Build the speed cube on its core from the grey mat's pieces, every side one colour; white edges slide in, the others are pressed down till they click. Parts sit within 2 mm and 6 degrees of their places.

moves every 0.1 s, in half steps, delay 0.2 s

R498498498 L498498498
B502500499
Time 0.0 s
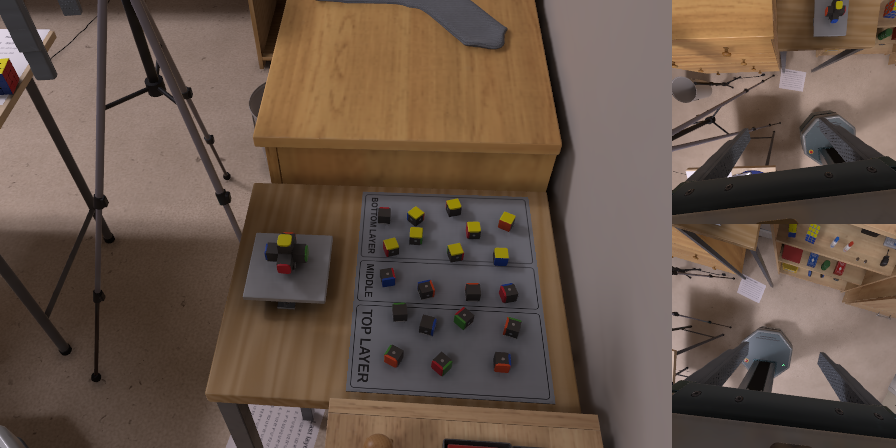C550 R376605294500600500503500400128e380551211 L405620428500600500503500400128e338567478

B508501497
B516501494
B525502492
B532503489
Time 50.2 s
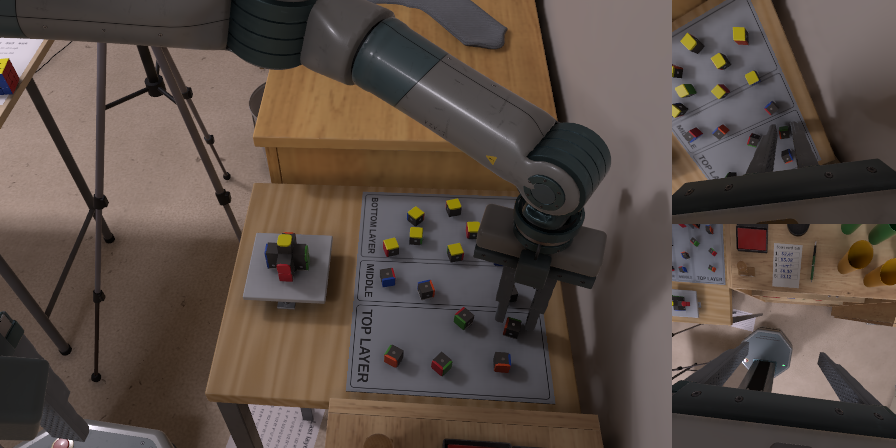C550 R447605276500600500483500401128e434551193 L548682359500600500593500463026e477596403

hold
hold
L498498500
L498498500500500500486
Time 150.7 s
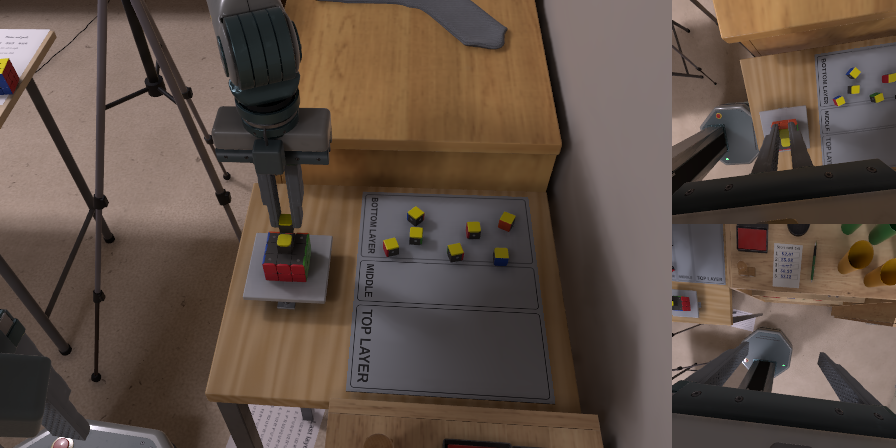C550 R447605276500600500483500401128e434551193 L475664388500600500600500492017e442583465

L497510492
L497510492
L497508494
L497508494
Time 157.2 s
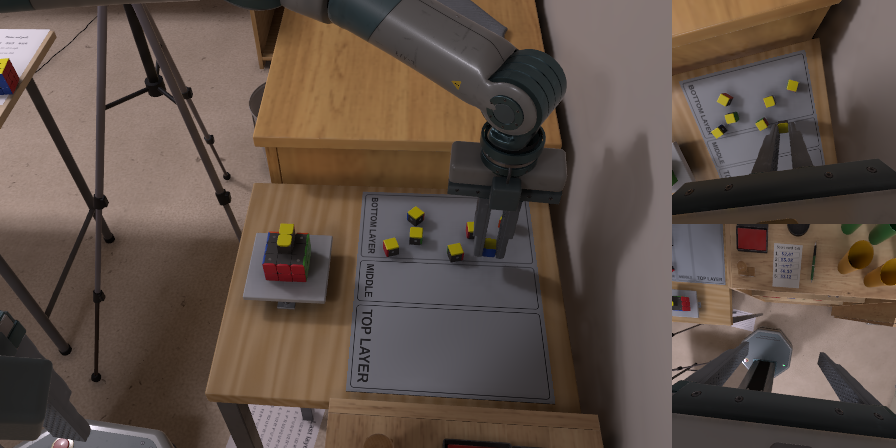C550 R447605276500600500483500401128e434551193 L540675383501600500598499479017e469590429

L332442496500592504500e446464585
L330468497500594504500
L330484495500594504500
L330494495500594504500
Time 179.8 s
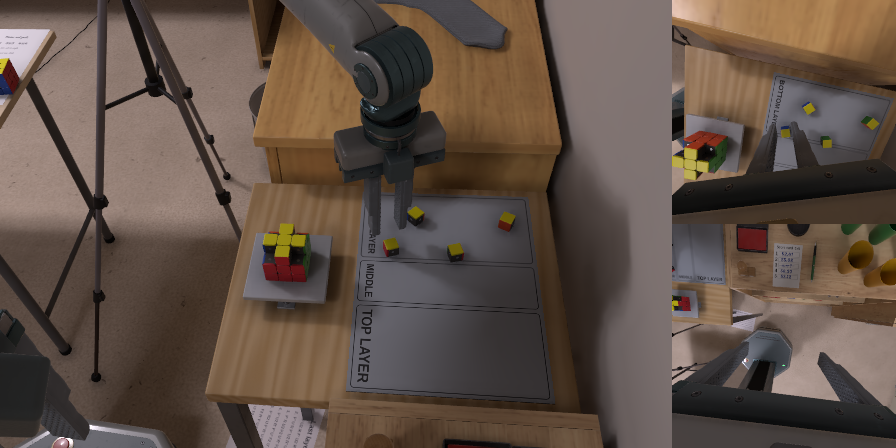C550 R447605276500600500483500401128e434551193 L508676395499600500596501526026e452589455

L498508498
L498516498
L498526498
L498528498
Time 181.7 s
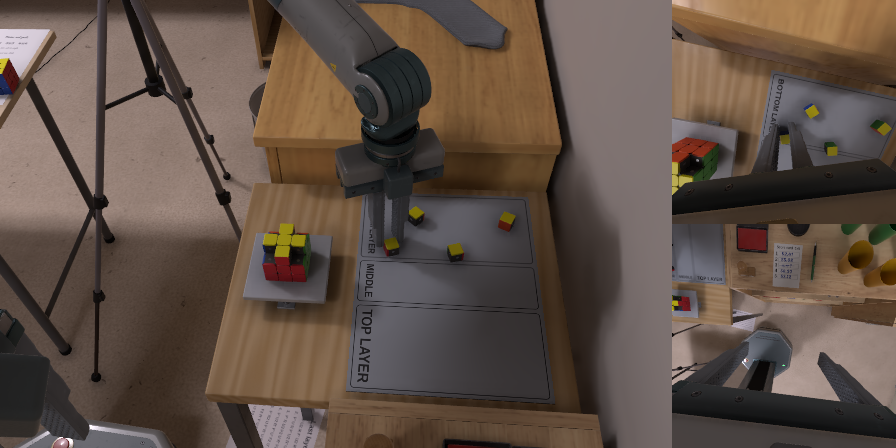C550 R447605276500600500483500401128e434551193 L509683395500600500596500526017e452591454

L472432489500480500500
L449404480500464500500
L417388466500438500500
L388388455500418500500
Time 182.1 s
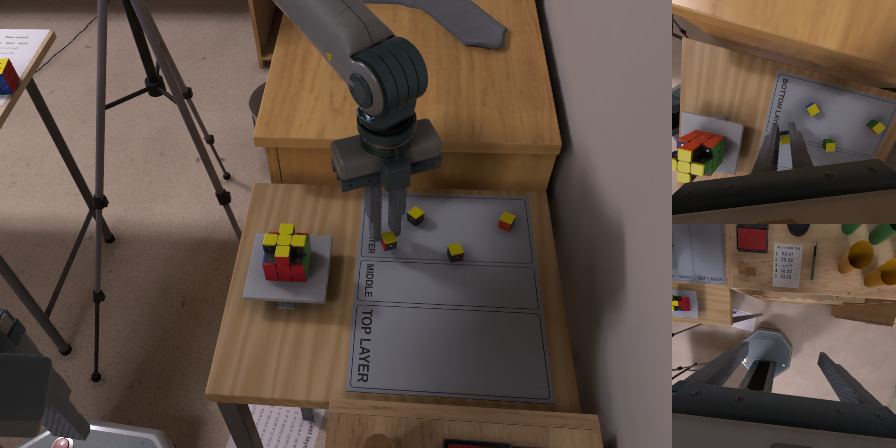C550 R447605276500600500483500401128e434551193 L506675393500600499594500534017e451588456

L371410447500404502500
L360438445500396502500e490484513
L358464445500394502500e496498502
L358482445500394502500
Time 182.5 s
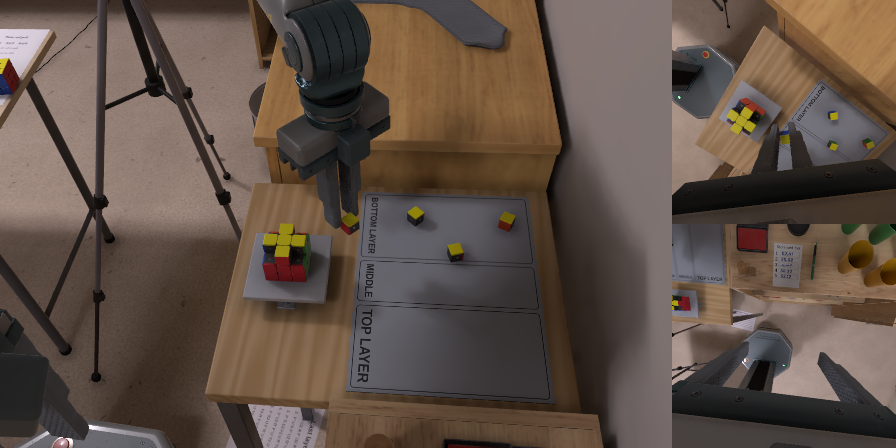C550 R446605276500600500483500401128e434551193 L488661386501600499568500573017e447583460

L373492451500406502500
L396496458500422502500
L428498472500446502500
L458498483
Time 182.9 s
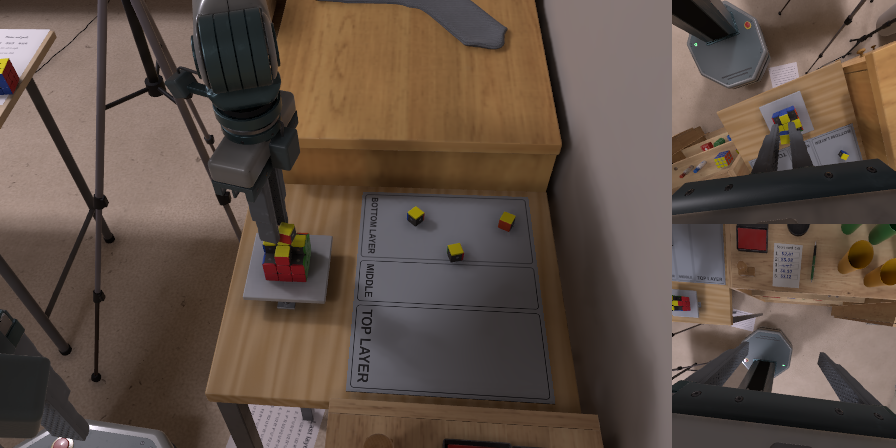C550 R447605276500600500483500401128e434551193 L470658379501600500527500596017e447584460

hold
L491500495
L496506497
L498516498
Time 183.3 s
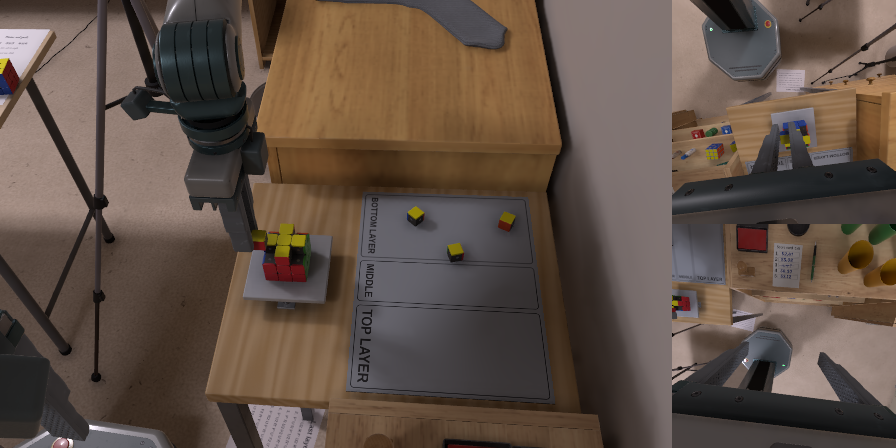C550 R447605276500600500483500401128e434551193 L463658376500600500509500600017e448586459

L498526498
L498534500
L498532500
hold
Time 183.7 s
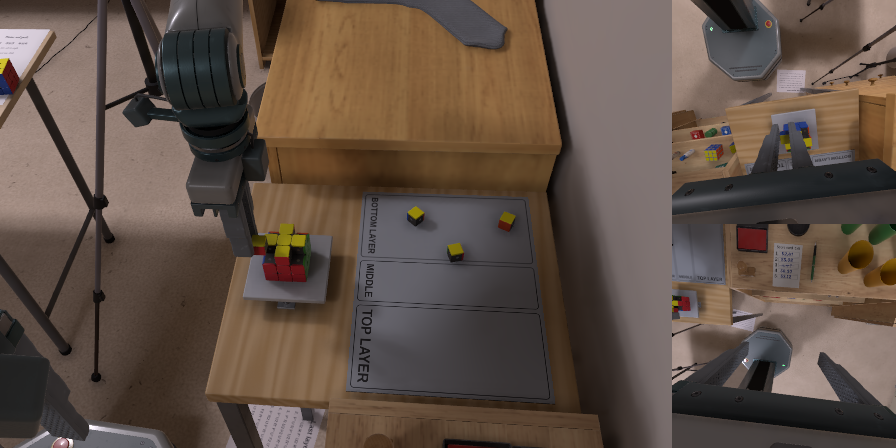C550 R447605276500600500483500401128e434551193 L463661376500600500509500600017e448588459

hold
hold
hold
hold
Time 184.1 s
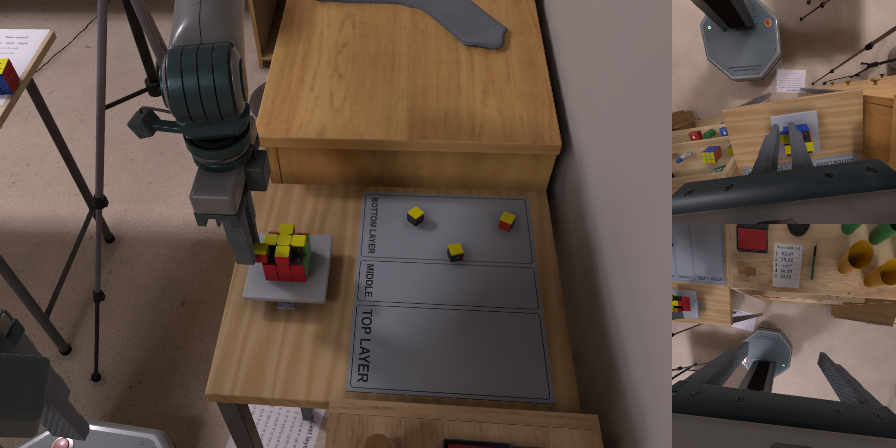C550 R447605276500600500483500401128e434551193 L463665376500600500509500600017e447590459

L500504500
L500510502
L501512506
L503510506
L503506506
hold
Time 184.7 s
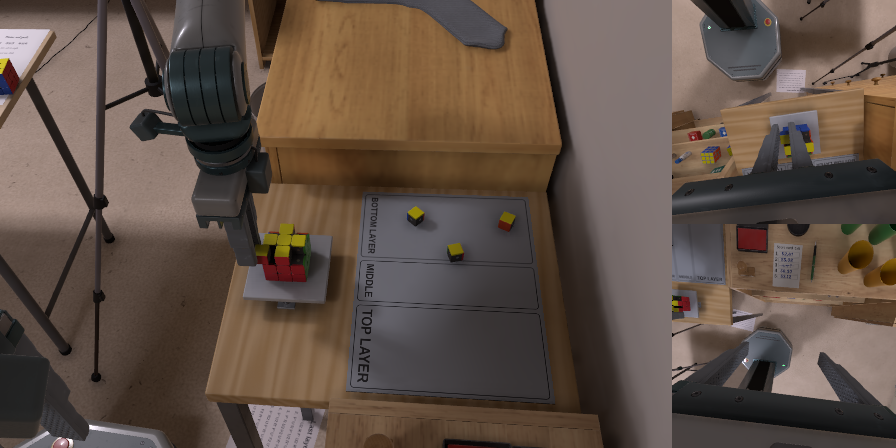C550 R447605276500600500483500401128e434551193 L463666376500600500509500600017e447590459

L500502500
L500500500500498500510
L500500498500498500507
hold
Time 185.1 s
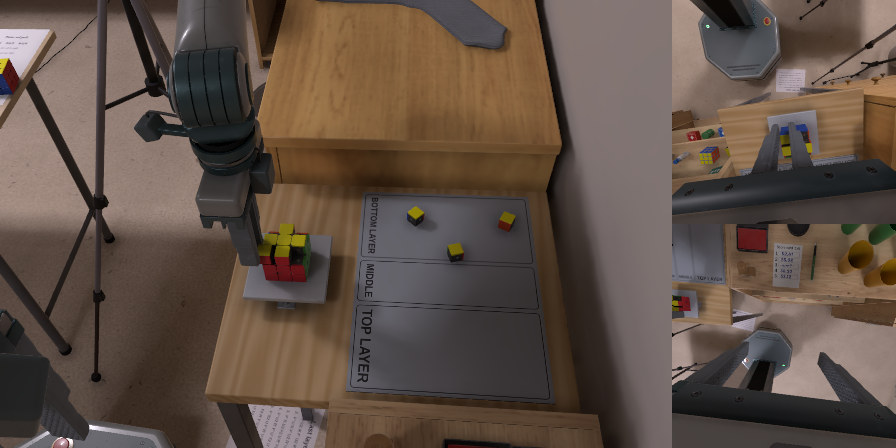C550 R447605276500600500483500401128e434551193 L464667377500600500509500600017e446591459

hold
hold
L498498500
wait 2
L490496499
L482496500
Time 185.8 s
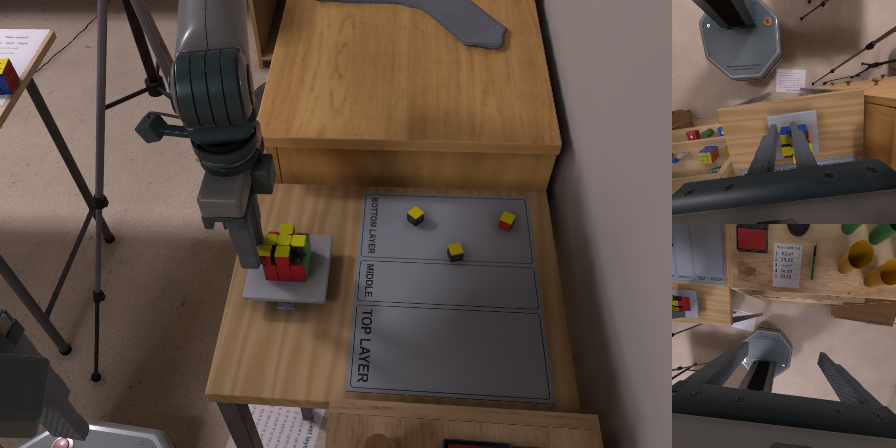C550 R447605276500600500483500401128e434551193 L464667377500600500508500600024e446591459

L482496500
L486498498
hold
L495498495e509494493
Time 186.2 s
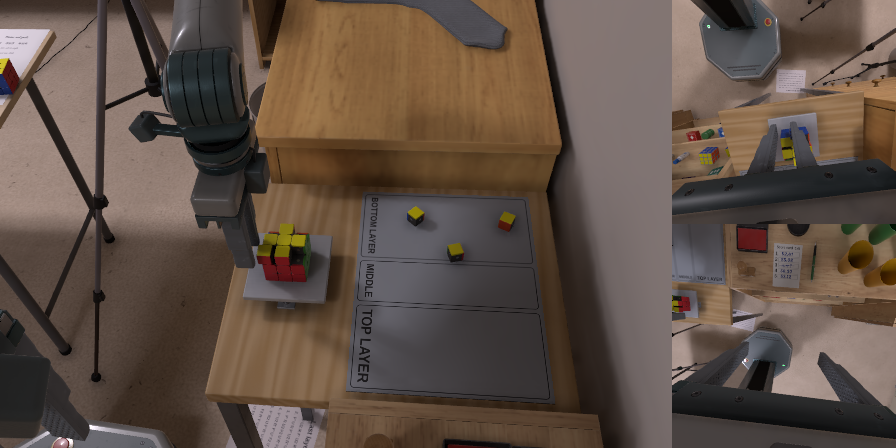C550 R447605276500600500483500401128e434551193 L462667377500600500508500600024e446591460

hold
hold
hold
L498498498500500500476
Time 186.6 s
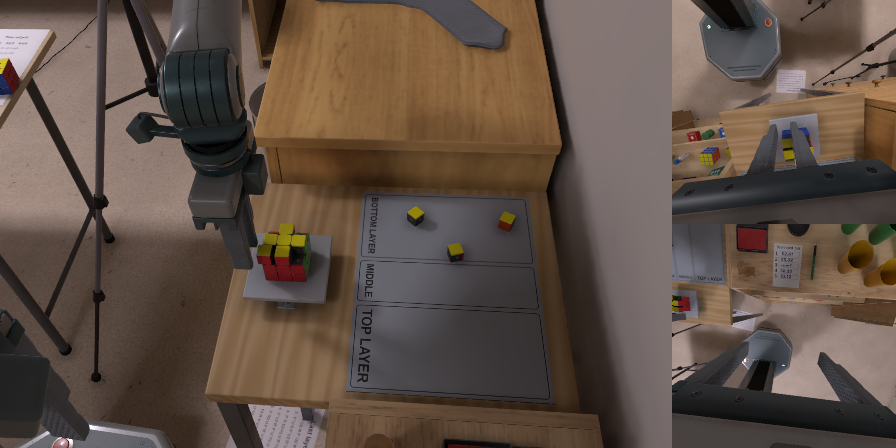C550 R447605276500600500483500401128e434551193 L462667376500600500508500600024e447590459

hold
hold
hold
hold
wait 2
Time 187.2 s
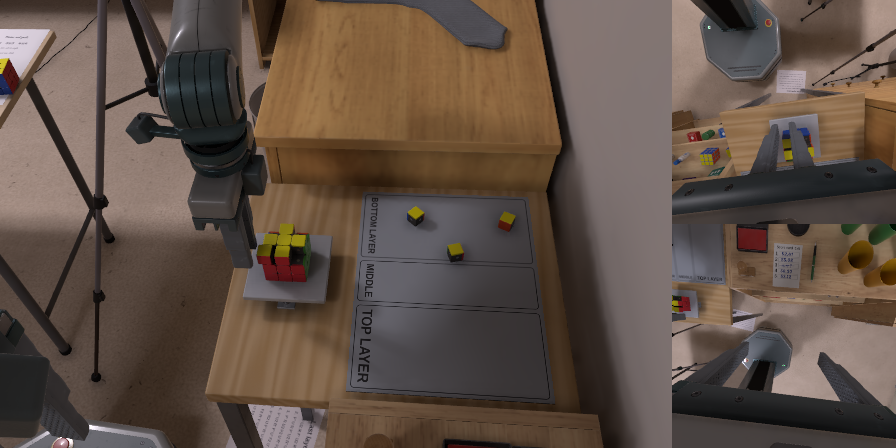C550 R447605276500600500483500401128e434551193 L462667376500600500508500600000e447590459

L502498500
L506498499
L510498499
L510498499
L508498499
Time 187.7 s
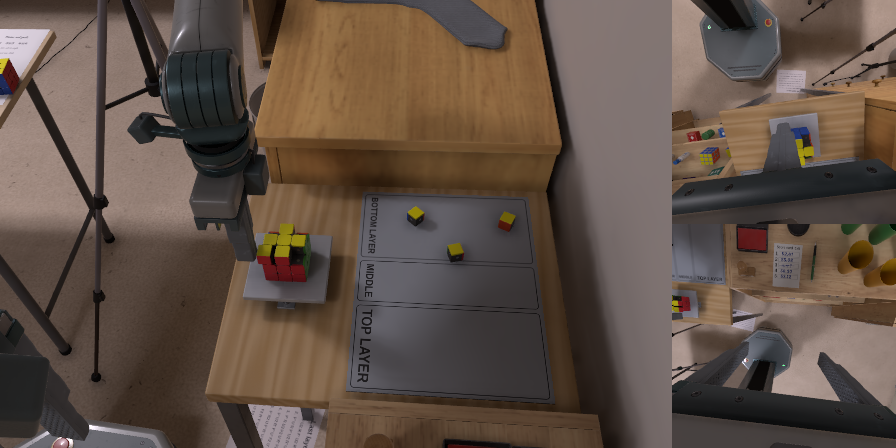C550 R447605276500600500483500401128e434551193 L462667376500600500508500600000e447590459

hold
L502498498
hold
L496490498
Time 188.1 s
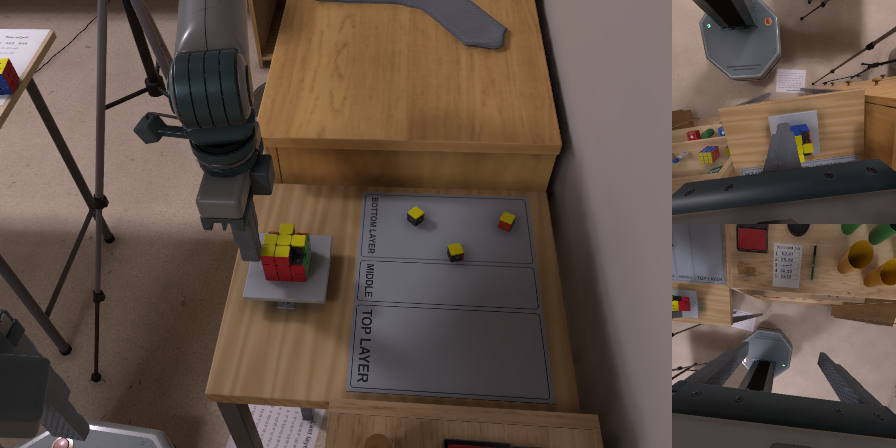C550 R447605276500600500483500401128e434551193 L464667376500600500508500600000e447590459

L492482499
L494478499
L498478498
L508486497
L518492496
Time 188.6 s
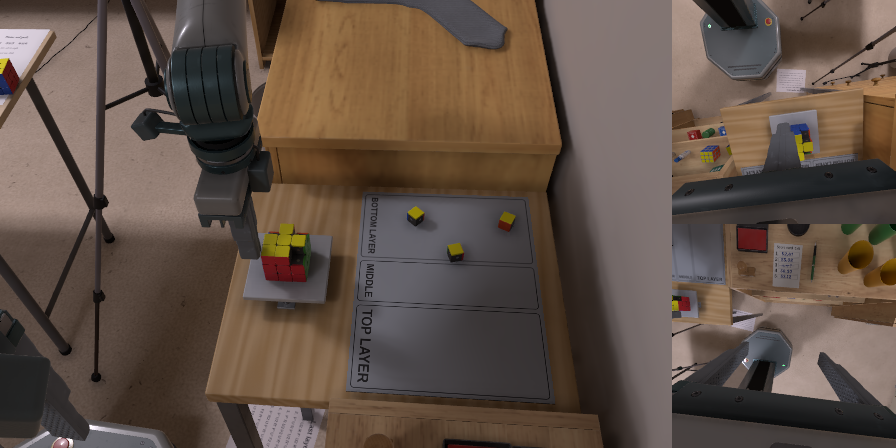C550 R447605276500600500483500401128e434551193 L464665376500600500508500600000e447589459

L520500496
L516504496
L508508497
L502510498
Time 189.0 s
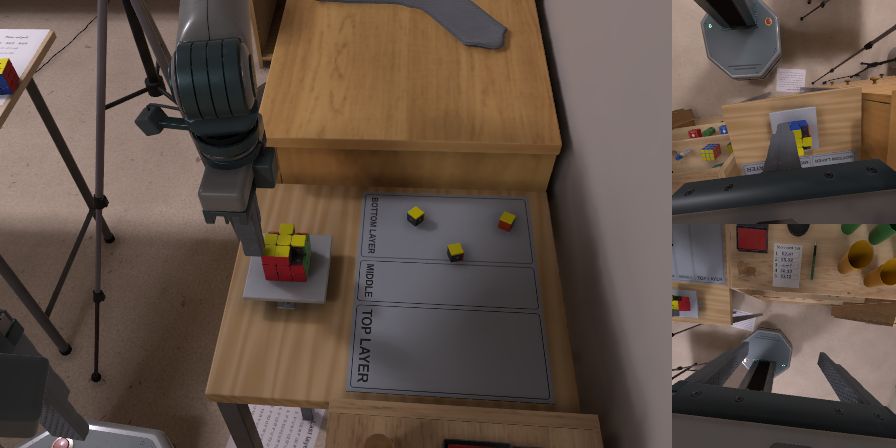C550 R447605276500600500483500401128e434551193 L466664376500600500508500600000e448589458

L498510498
L498510498
L498512500
hold
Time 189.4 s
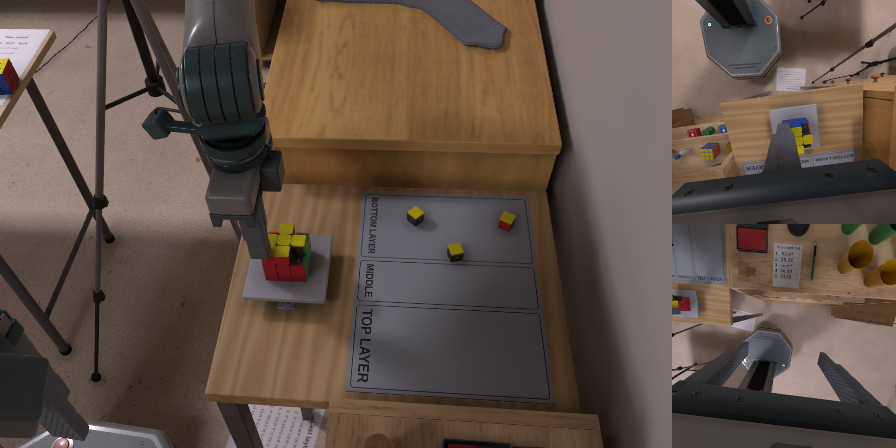C550 R446605276500600500483500401128e434551193 L467665375500600500508500600000e449589458

hold
L498502500
L498492500
L498484500
L500476500
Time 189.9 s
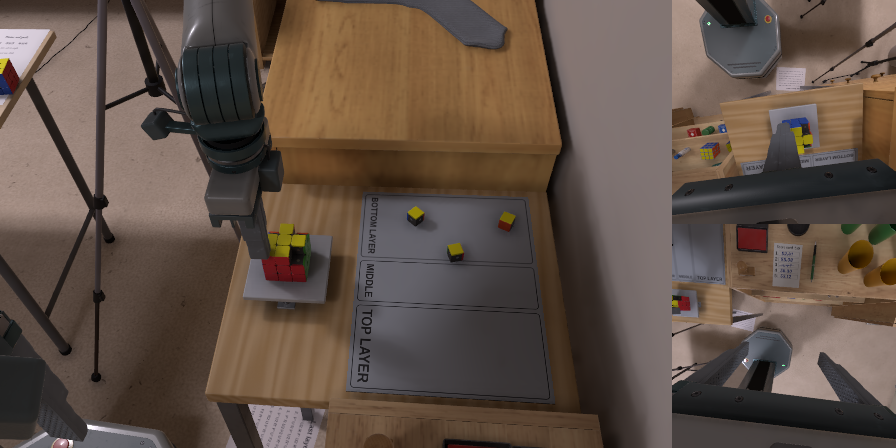C550 R446605276500600500483500401128e434551193 L467665375500600500508500600000e449589458

L508470503500496500500
L527470507500490500500
L560474515500476500500
L596480525500462500526
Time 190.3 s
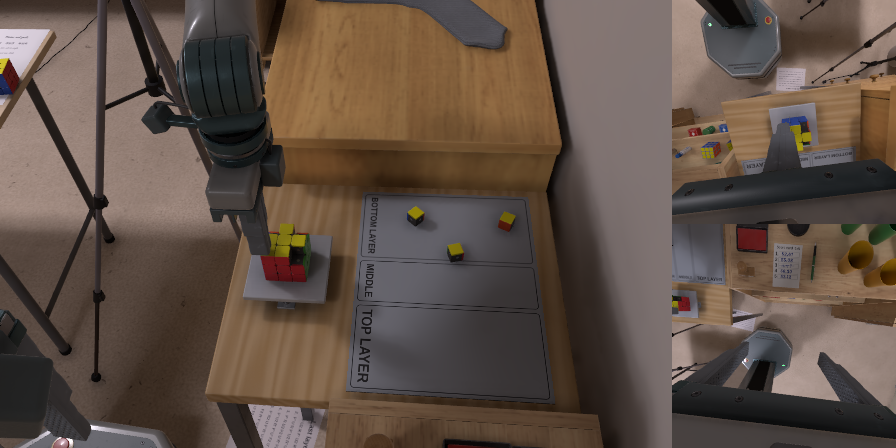C550 R447605276500600500483500401128e434551193 L468662376500600500508500600000e449588458

L629488533500450500500e515486488
L652498538500440500500e522488481
L666510542500436498500
L673524543500434498500
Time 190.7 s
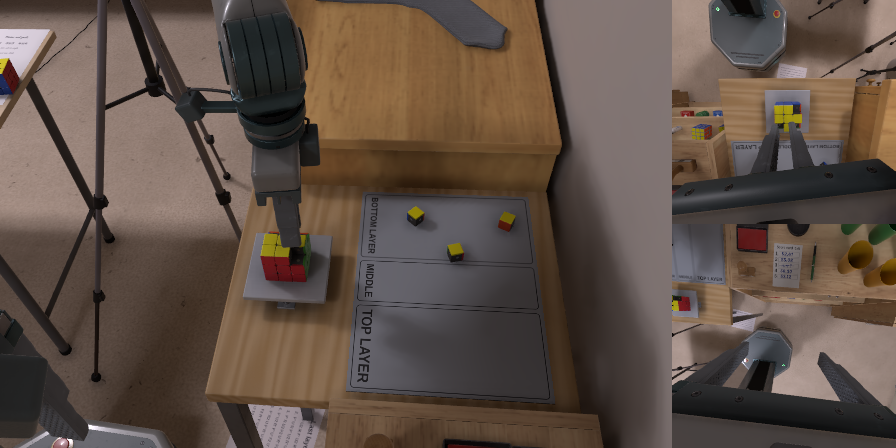C550 R447605276500600500483500401128e434551193 L480659379499600500491500600026e449586458

L675538545502434498500
L675546545502432498500
L675552545502432498500
L673554543502432496500
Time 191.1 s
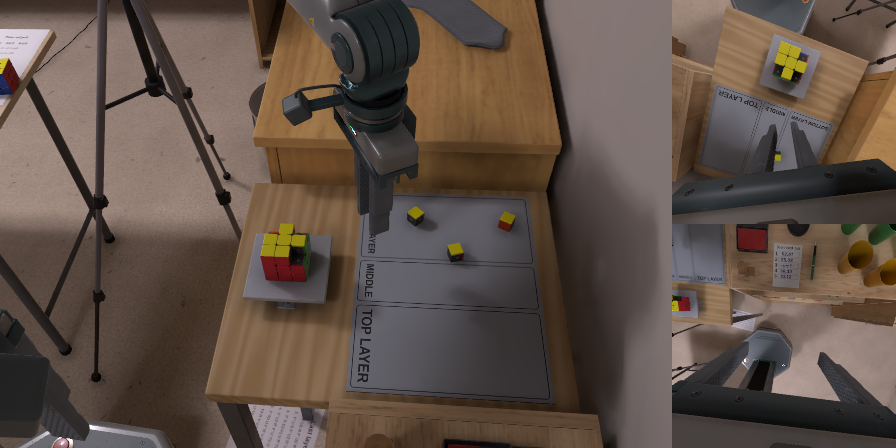C550 R447605276500600500483500401128e434551193 L507662386499600500457500591026e454586452

L660554541502438496500
L644550537502444496500
L610540529502456496500
L575530521502470496500
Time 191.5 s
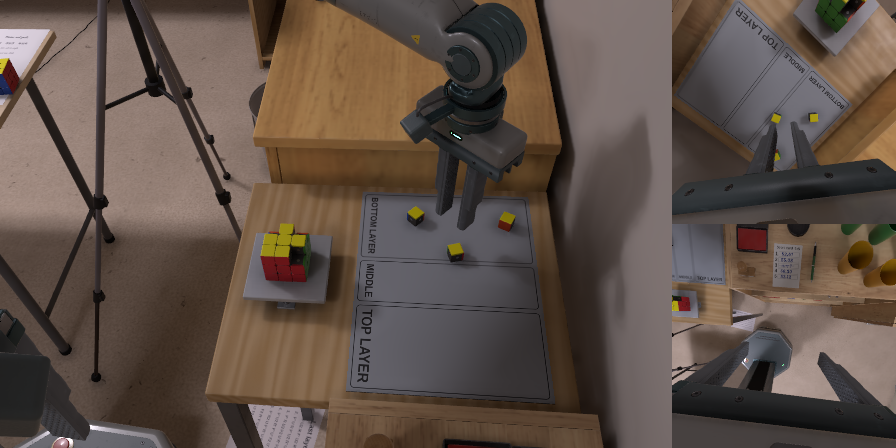C550 R447605276500600500483500401128e434551193 L534670393498600499428499569026e464591439

L542518511503482496500
hold
hold
hold
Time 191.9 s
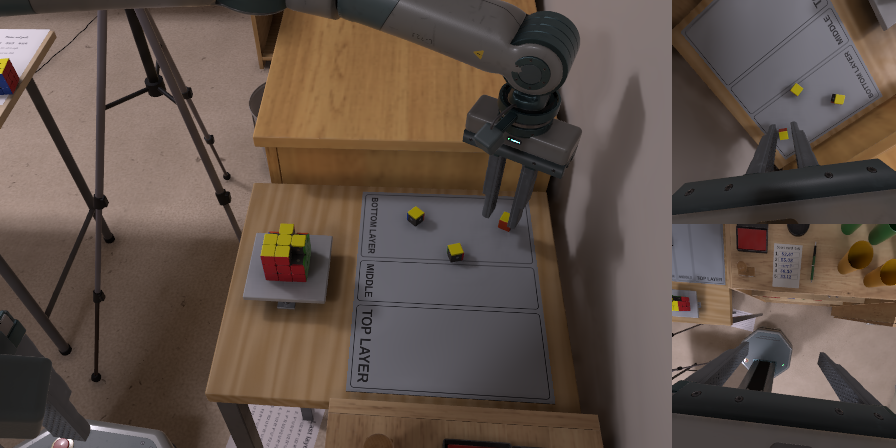C550 R447605276500600500483500401128e434551193 L549676397499600499415500553026e470593426

L498498500500500500500
hold
hold
hold
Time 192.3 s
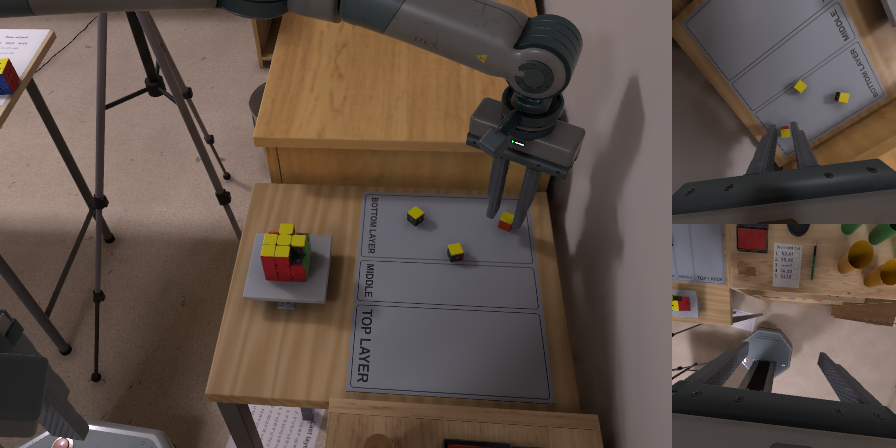C550 R447605276500600500483500401128e434551193 L550677397500600500415500552026e470594425

L496506498
L496516498
L496526500
L496530500
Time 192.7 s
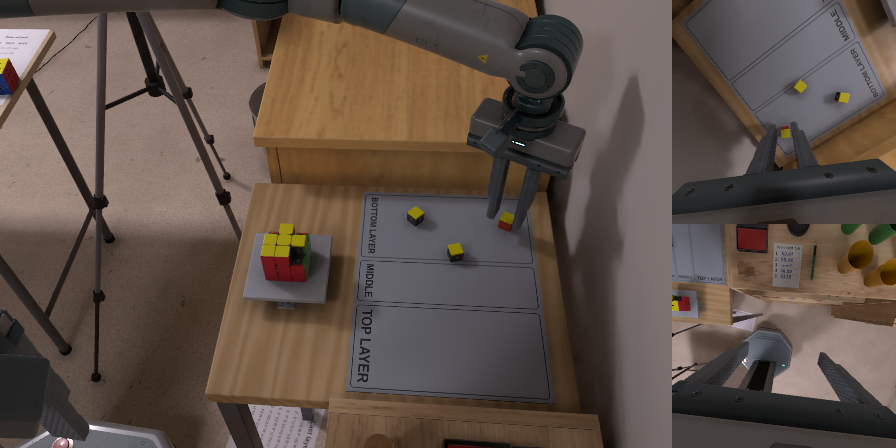C550 R447605276500600500483500401128e434551193 L550677397500600500415500552026e470594425

L498526500
L498520498
L498510498
L496506498
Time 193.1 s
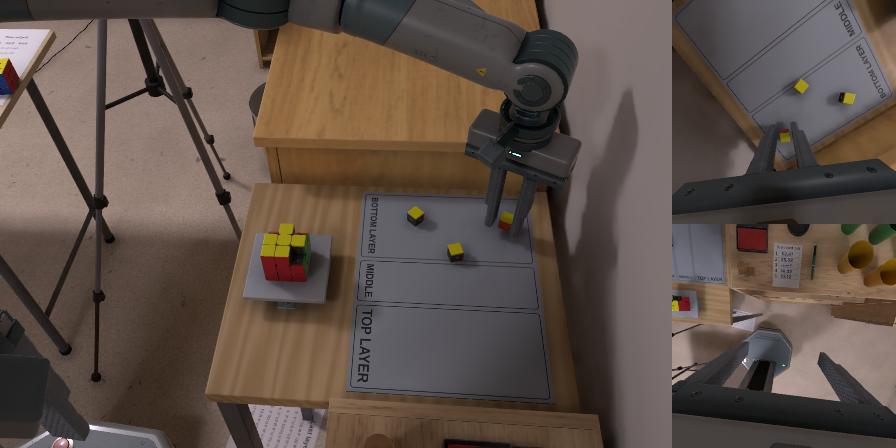C550 R447605276500600500483500401128e434551193 L550682397500600500415500552026e470596424

hold
hold
hold
L498496498500500500486
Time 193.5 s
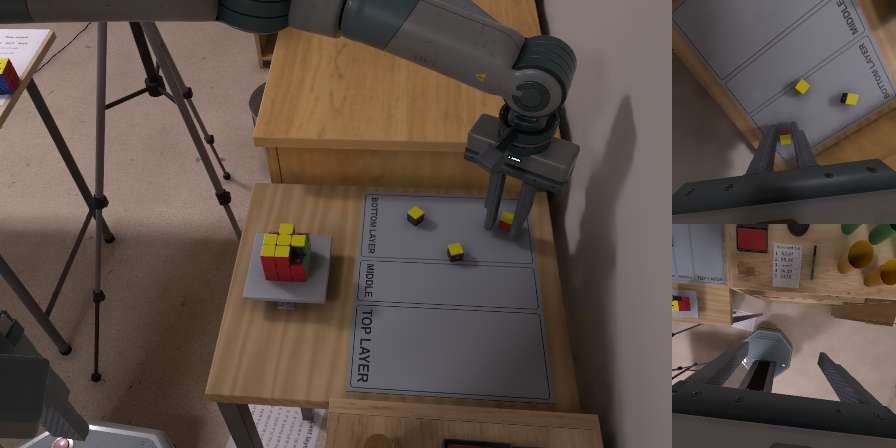C550 R447605276500600500483500401128e434551193 L550683397500600500415500552026e470597423

hold
L498496498
hold
L498498500500500498492
